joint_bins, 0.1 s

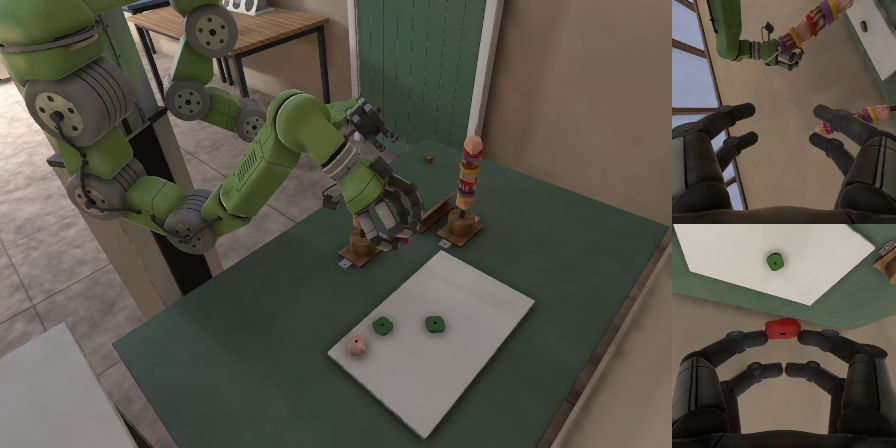R joints -7 -12 63 89 32 -117 -44, 600 -167 224, 70 -4 -71, 6 100 0, 28, tips 19 -23 131, 18 21 132, -18 8 126, -18 -9 126. L joints 37 -34 76 45 151 -127 -80, 463 188 214, 41 -87 28, 62 4 -79, 60, tips 18 38 139, 18 -38 138, -18 -38 138, -18 38 139. Torso joints 591. Base. Camera 649 -670 670, -26 72 -65, 96 28 -7

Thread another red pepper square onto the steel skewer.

122 125 134 130 130 121 133 27 128 128 128 128 128 128 128 128 128 128 128 128 128 128 128 128 128 128 128 121 128 128 128 128 128 128 128 128 128 128 128 128 128 128 128 128
